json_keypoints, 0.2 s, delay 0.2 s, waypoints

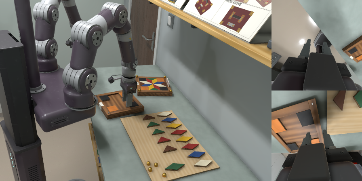R 370 -86 75, 0 1 -100, -25 -97 -1, 43. L 325 370 159, 1 0 -100, 30 -95 1, 42. Base. Camera -314 -972 756, 56 67 -48, 79 -61 6
{"right": {"points": [370.0, -87.0, 195.0, 377.4, -55.4, 75.3, 361.9, -116.6, 74.8]}, "left": {"points": [323.8, 370.8, 279.1, 334.5, 340.8, 159.3, 316.1, 400.0, 158.9]}, "base": [0.0, 0.0, 0.000]}

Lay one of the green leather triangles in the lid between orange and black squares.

{"right": {"points": [393.9, -178.5, 189.7, 402.9, -148.0, 69.7, 385.4, -208.6, 69.6]}, "left": {"points": [323.9, 369.1, 279.4, 334.2, 340.2, 159.3, 316.1, 399.4, 159.5]}, "base": [-0.1, 0.2, 0.000]}
